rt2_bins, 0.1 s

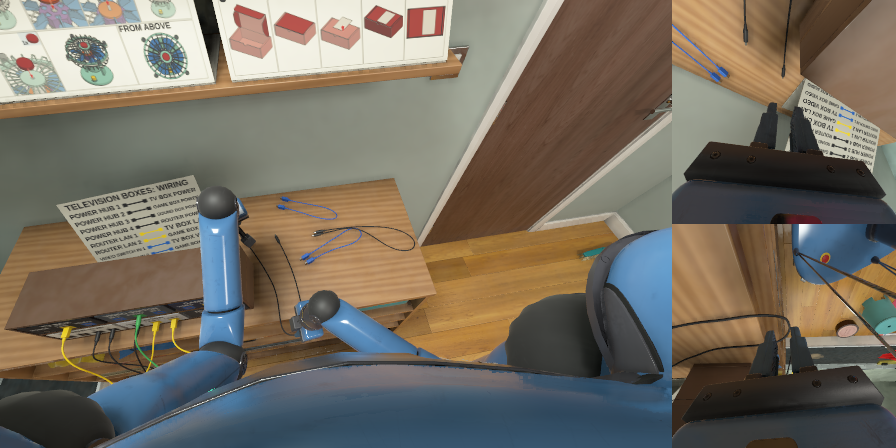R 271 68 40, 3 36 -93, -99 -11 -8, 21. L 551 213 216, 39 18 -91, -41 91 0, 22. Base. Camera 98 -12 873, 52 -9 -85, -17 -99 0

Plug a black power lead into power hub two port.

0 137 121 139 129 130 112 198 145 131 117 127 130 131 196 128 128 128
